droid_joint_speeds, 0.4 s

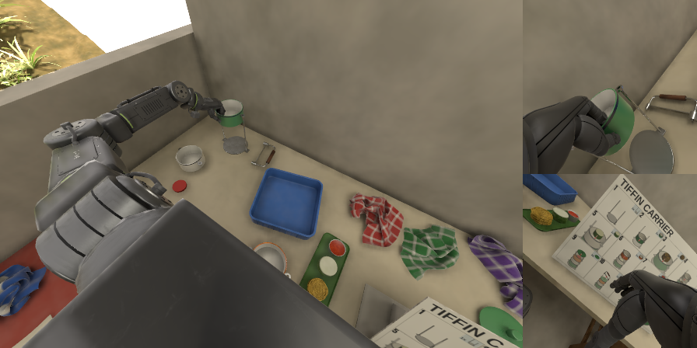R joints 27 117 -133 133 -87 -46 150, 59 -399 917, 0 0 -100, 100 0 0, 81, tips 13 -10 103, 18 89 104, 3 90 105, -11 90 102, -24 88 86. L joints 9 76 -13 77 105 -41 -39, 513 534 1004, 19 -5 -98, -95 26 -20, 0, tips 14 -33 103, 17 -42 105, 6 -42 103, -10 -43 102, -22 -48 91. Torso joints 815. Base. Head 35 55. Camera 110 42 1475, 47 33 -82, 57 -82 0

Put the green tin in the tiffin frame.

[0.00, 0.00, 0.00, 0.00, 0.00, 0.00, 0.00, 0.00, 0.000, 0.000, 0.000, 0.000, 0.000, 0.000, 0.000, 0.000, 0.000, 0.000, 0.000, 0.000, 0.000, 0.000, 0.000, 0.00, -0.04, -0.01, -0.02, -0.01, 0.01, -0.03, 1.00, 0.000, 0.000, 0.000, 0.000, 0.000, 0.000, 0.000, 0.000, 0.000, 0.000, 0.000, 0.000, 0.000, 0.000, 0.000, 0.000, 0.000, 0.000, 0.000, 0.00, 0.00]
